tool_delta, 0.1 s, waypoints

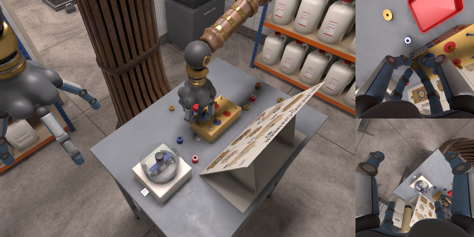R -309 444 339, 0 100 0, 72 0 69, 195, tips 0 -110 179, 109 0 179, 0 109 179, -109 0 179. L 38 727 602, 0 100 0, 55 0 84, 27, tips 0 25 179, 23 0 178, 0 -21 177, -21 0 177. Base. Camera 816, -4 78 63, 100 5 0

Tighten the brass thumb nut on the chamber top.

R501501499t500500500i500500500m500500500 L500500495500500463510t500502500i504500501m500494501r495500501 B500500500
